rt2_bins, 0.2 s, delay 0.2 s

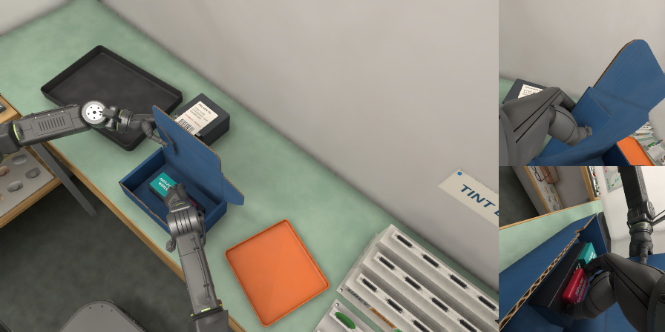R 568 -78 58, 47 -5 -88, 12 99 1, 55, tips 12 8 105, 17 75 105, 3 76 105, -11 68 102, -23 70 91. L 653 40 174, -13 -95 -28, -99 13 0, 4, tips 11 -27 104, 14 -43 104, 3 -44 105, -10 -51 101, -24 -43 91. Base. Camera 318 -401 981, 44 24 -87, 59 -81 7

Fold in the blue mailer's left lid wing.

0 128 128 128 129 130 129 67 128 127 128 128 130 128 128 130 128 128 130 128 128 130 128 127 136 128 128 128 130 228 128 129 128 129 126 128 128 126 128 128 127 128 128 126 128 128 128 128
